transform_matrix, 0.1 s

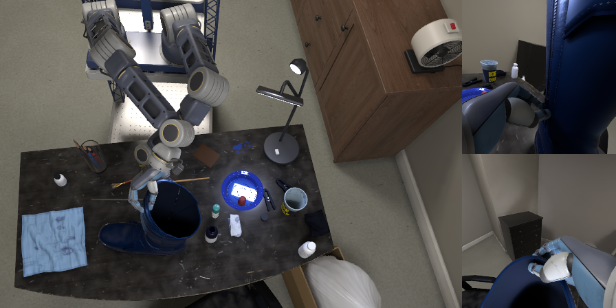R 909 84 1279, 70 14 -70, 19 -98 -1, 5, tips 13 35 103, 19 51 105, 4 55 104, -10 55 101. L 839 130 989, 88 -12 -47, -14 -99 0, 0, tips 14 -34 104, 13 -50 106, 5 -38 53, -9 -36 47. Camera 1235 212 2364, -41 8 -91, 0 100 9
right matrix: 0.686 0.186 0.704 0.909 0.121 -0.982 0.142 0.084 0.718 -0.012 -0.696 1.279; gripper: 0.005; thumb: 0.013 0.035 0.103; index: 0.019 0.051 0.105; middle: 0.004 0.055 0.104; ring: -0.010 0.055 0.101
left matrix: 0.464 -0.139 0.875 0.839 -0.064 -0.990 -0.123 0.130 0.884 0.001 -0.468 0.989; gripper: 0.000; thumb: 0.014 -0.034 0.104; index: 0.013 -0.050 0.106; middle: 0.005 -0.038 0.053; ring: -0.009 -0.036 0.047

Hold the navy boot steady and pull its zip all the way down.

right matrix: 0.687 0.191 0.701 0.909 0.121 -0.981 0.149 0.086 0.717 -0.018 -0.697 1.278; gripper: 0.000; thumb: 0.017 0.065 0.084; index: 0.016 0.029 0.094; middle: 0.003 0.048 0.101; ring: -0.010 0.052 0.101
left matrix: 0.466 -0.139 0.874 0.842 -0.064 -0.990 -0.124 0.127 0.883 0.002 -0.470 0.964; thumb: 0.017 -0.067 0.084; index: 0.021 -0.015 0.082
